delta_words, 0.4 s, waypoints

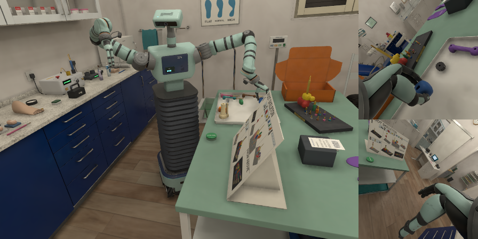R -369 204 1164, 0 100 0, 25 0 -97, 81, tips 13 -10 103, 18 89 104, 3 90 105. L 479 521 1281, 0 100 -1, -91 1 42, 28, tips 12 -18 104, 17 -58 105, 3 -59 105. Base. Camera 600, -3 44 90, 100 8 0

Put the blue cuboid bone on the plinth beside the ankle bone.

R right 0 tipaway 0t500500500 L up 26 tipaway 0 close 15t501484496i500510497m500505498
